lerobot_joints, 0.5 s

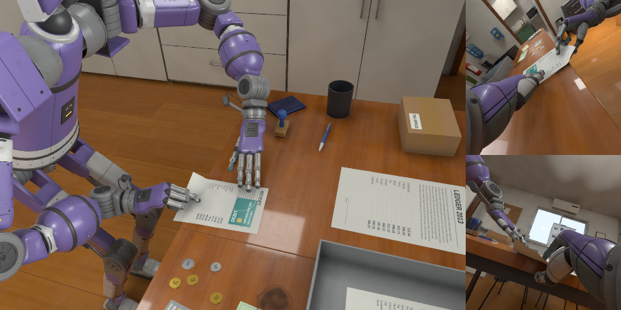R joints 44 46 -85 116 -83 -70 125, 393 -64 744, 77 33 -55, 60 -7 80, 14, tips 15 26 125, 15 67 125, 6 43 74, -10 40 66. L joints 113 47 -112 96 -68 28 129, 500 98 741, 6 -5 -100, -18 98 -6, 29, tips 55 -104 74, 27 -143 97, 4 -153 102, -18 -145 97. Torso joints 347. Camera 751 -635 1465, -29 70 -65, 95 32 -7
{"right_j1.pos": 44.3, "right_j2.pos": 46.0, "right_j3.pos": -84.6, "right_j4.pos": 116.3, "right_j5.pos": -82.7, "right_j6.pos": -69.7, "right_j7.pos": 124.8, "right_grip.pos": 15, "right_thumb_x.pos": 15.1, "right_thumb_y.pos": 26.0, "right_thumb_z.pos": 124.5, "right_index_x.pos": 15.3, "right_index_y.pos": 67.1, "right_index_z.pos": 125.4, "right_middle_x.pos": 6.3, "right_middle_y.pos": 43.3, "right_middle_z.pos": 74.0, "right_ring_x.pos": -10.0, "right_ring_y.pos": 40.3, "right_ring_z.pos": 65.9, "left_j1.pos": 113.3, "left_j2.pos": 46.5, "left_j3.pos": -111.8, "left_j4.pos": 96.4, "left_j5.pos": -67.7, "left_j6.pos": 28.4, "left_j7.pos": 128.8, "left_grip.pos": 30, "left_thumb_x.pos": 55.0, "left_thumb_y.pos": -104.1, "left_thumb_z.pos": 74.1, "left_index_x.pos": 26.8, "left_index_y.pos": -143.2, "left_index_z.pos": 96.8, "left_middle_x.pos": 4.5, "left_middle_y.pos": -153.1, "left_middle_z.pos": 102.2, "left_ring_x.pos": -17.7, "left_ring_y.pos": -144.5, "left_ring_z.pos": 97.3, "t1.pos": 347.4}

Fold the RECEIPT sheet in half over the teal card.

{"right_j1.pos": 43.8, "right_j2.pos": 45.9, "right_j3.pos": -84.8, "right_j4.pos": 120.9, "right_j5.pos": -80.2, "right_j6.pos": -73.3, "right_j7.pos": 121.0, "right_grip.pos": 7, "right_thumb_x.pos": 15.1, "right_thumb_y.pos": 31.0, "right_thumb_z.pos": 123.5, "right_index_x.pos": 15.5, "right_index_y.pos": 62.0, "right_index_z.pos": 124.1, "right_middle_x.pos": 6.3, "right_middle_y.pos": 43.3, "right_middle_z.pos": 74.7, "right_ring_x.pos": -10.0, "right_ring_y.pos": 40.3, "right_ring_z.pos": 66.8, "left_j1.pos": 111.1, "left_j2.pos": 45.8, "left_j3.pos": -111.5, "left_j4.pos": 94.7, "left_j5.pos": -67.5, "left_j6.pos": 27.3, "left_j7.pos": 127.0, "left_grip.pos": 31, "left_thumb_x.pos": 57.7, "left_thumb_y.pos": -102.8, "left_thumb_z.pos": 74.0, "left_index_x.pos": 26.7, "left_index_y.pos": -143.3, "left_index_z.pos": 96.8, "left_middle_x.pos": 4.4, "left_middle_y.pos": -152.5, "left_middle_z.pos": 103.0, "left_ring_x.pos": -17.7, "left_ring_y.pos": -144.7, "left_ring_z.pos": 97.2, "t1.pos": 346.9}
